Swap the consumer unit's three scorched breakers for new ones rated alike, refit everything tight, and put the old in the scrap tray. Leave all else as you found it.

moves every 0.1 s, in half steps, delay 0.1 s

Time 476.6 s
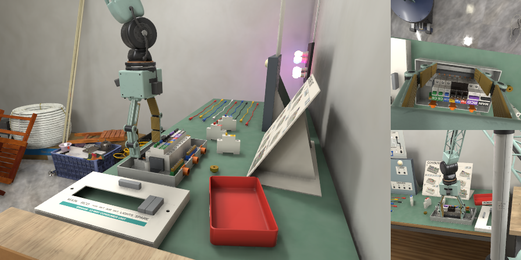C518 R461573439501600500533500594124e408386411

hold
R500500500500500500516
hold
hold
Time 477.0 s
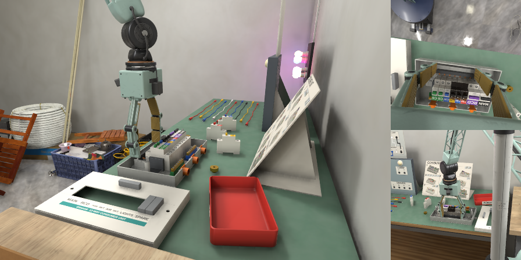C518 R461573439500600500533500594124e409386411

hold
hold
hold
R500492500
R500478500
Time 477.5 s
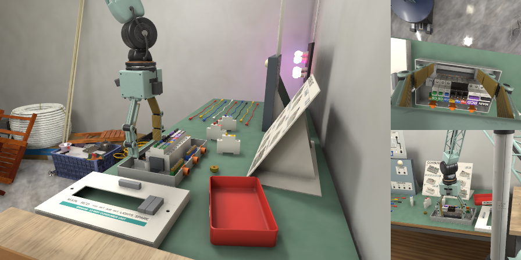C518 R461573439500600500533500594141e408386411

R500456500
R500438500
R504434500502512505460
R513450501505532513460
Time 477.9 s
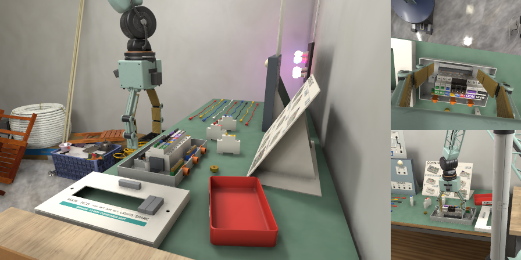C518 R461564439501600500533500594141e404380408

R522472501510546517460
R523486501512554518460
R524494500514556517460
R525498502517556516460
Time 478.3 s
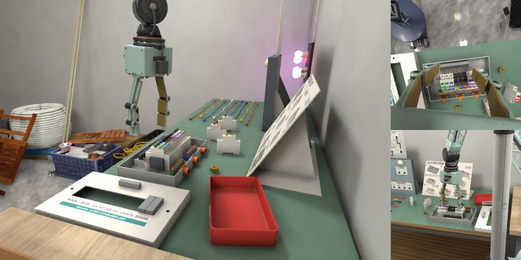C518 R465556439492599507561500579102e406379402

R527500503520556515470
R526500500523558512500
R526502500524558510500
R524500500523558508500
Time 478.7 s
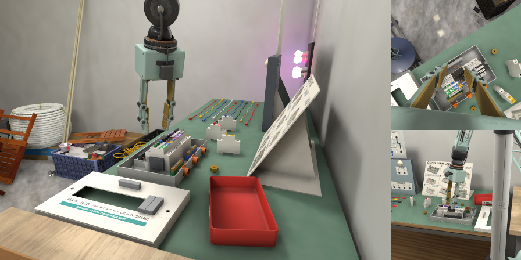C518 R470555440487596524589500546058e412382393

R525502502523554503500
R523500501523552501500
R522500499522550501500
R520502498519544497500
